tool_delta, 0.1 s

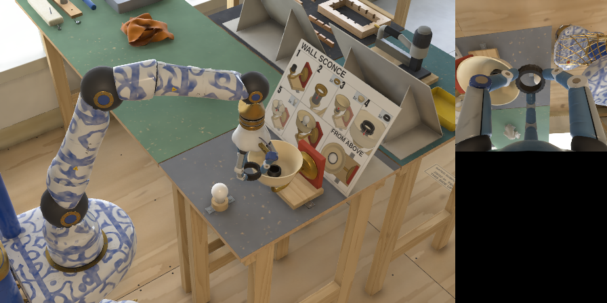R 54 1046 1050, 0 100 -1, -100 0 3, 46, tips 0 -32 146, 26 15 146, -27 15 146. Base. Camera 1266, 0 69 73, 100 0 0

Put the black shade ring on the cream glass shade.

R459467500500499480485t500516494i480488490m521488491 B500500500
